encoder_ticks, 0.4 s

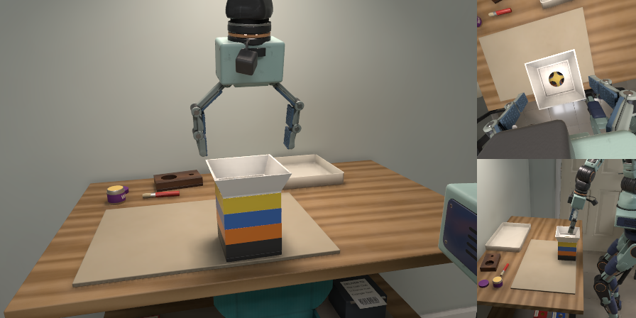R joints -48 20 10 113 -19 40 59, 327 375 196, 21 4 -98, 20 -98 0, 138. Torso joints 381. Camera -262 383 345, 96 1 -27, 0 -100 -3
1498,2279,2160,3330,1833,2508,2724,138,381

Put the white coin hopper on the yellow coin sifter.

1483,2200,2181,3346,1860,2576,2730,138,381
